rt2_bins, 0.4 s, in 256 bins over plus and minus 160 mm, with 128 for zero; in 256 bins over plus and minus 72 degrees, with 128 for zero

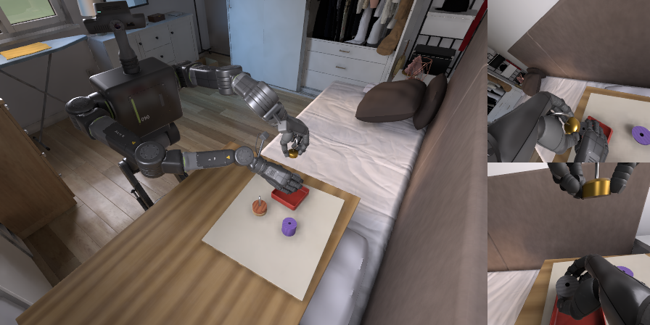R 666 209 94, 21 67 -71, 98 -15 14, 41, tips 15 18 124, 22 74 126, 4 74 126, -13 68 122, -27 70 109. L 678 158 268, 0 -1 -100, -47 -88 1, 26, tips 15 -25 124, 22 -67 125, 4 -66 125, -12 -61 122, -28 -63 109. Base. Camera 995 -364 779, -53 51 -68, 72 70 -4

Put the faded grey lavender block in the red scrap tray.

0 129 128 109 124 133 129 187 128 128 128 127 128 127 128 128 128 128 128 128 128 128 128 128 128 128 128 128 128 226 128 128 128 128 128 128 128 128 128 128 128 128 128 128 128 128 128 128
